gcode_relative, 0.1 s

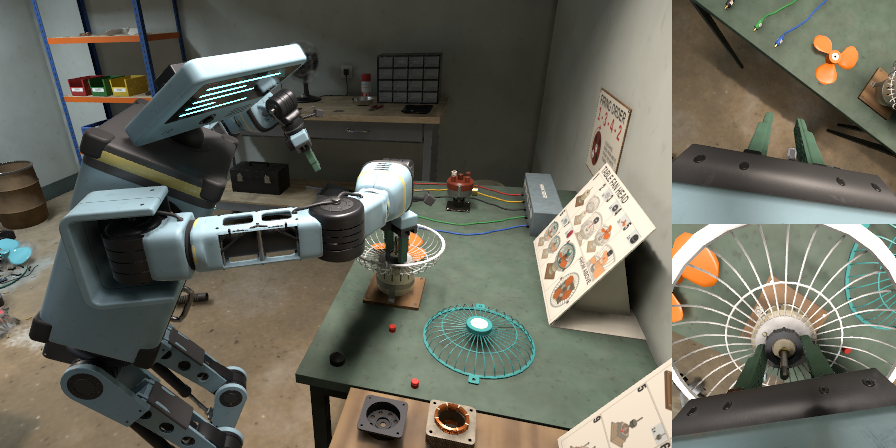R 572 14 915, 1 0 -100, 35 -94 1, 48. L 406 375 1043, 42 0 -91, 0 -100 0, 30. Base. Camera 328 -951 1467, 9 90 -43, 99 -12 -4

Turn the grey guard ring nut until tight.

T1 G91 G1 X0.0 Y0.0 Z0.0 A0.0 B0.1 C-11.1 S36.9
